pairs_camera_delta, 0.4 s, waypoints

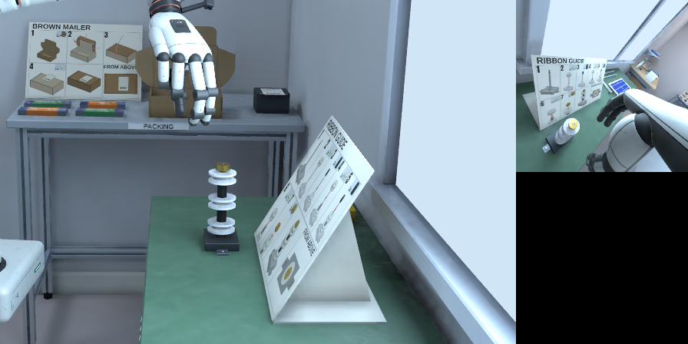R -135 -121 1703, -4 97 26, 47 25 -85, 70, tips 21 21 176, 34 111 178, 9 112 178, -14 58 94, -30 56 85. Camera 621, 4 -96 -27

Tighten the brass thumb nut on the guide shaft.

done
